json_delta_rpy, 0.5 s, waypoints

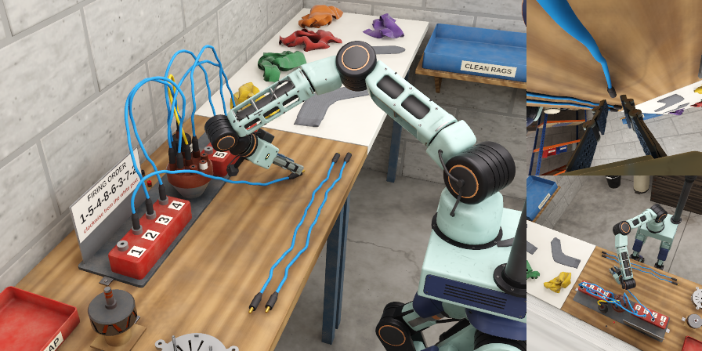R 498 -166 46, -40 -66 -64, 86 -51 0, 30. Base. Camera 52 1094 924, 32 -76 -56, -93 -38 -2

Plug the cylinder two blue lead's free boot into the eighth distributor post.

{"arm": {"position": {"x": 0.7, "y": -2.2, "z": -24.2}, "rotation": {"roll": 0.1, "pitch": -0.2, "yaw": 0.2}, "grip": 0.19}}
